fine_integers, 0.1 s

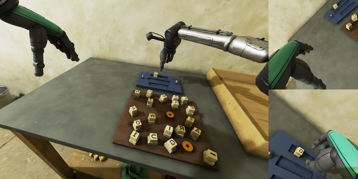R 796 -284 86, 0 -2 -100, 93 -37 1, 20, tips 15 22 125, 15 71 126, 7 43 74, -10 40 66, -22 39 60. L 583 141 194, -1 0 -100, -88 48 1, 96, tips 15 12 123, 21 -106 124, 4 -106 125, -13 -107 122, -28 -104 102. Base. Head -10 14. Camera 263 -15 326, 79 -18 -59, -17 -98 7
79562,-28431,8619,25816,17541,-147,1995,1469,2228,12457,1528,7115,12588,658,4332,7419,-988,4025,6614,-2157,3886,5952,58325,14145,19376,16040,-26940,-63,9600,1508,1200,12309,2107,-10569,12422,399,-10624,12529,-1252,-10687,12156,-2814,-10440,10220,0,0,0,-1829,2489

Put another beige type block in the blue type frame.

79390,-28609,8754,25820,17544,-76,2004,1490,2159,12455,1524,7084,12583,655,4341,7439,-994,4024,6553,-2135,3880,5954,58111,13943,19556,16066,-26980,-77,9600,1509,1199,12309,2107,-10569,12422,400,-10624,12529,-1252,-10687,12156,-2814,-10440,10220,-2593,-3398,160,-1825,2485
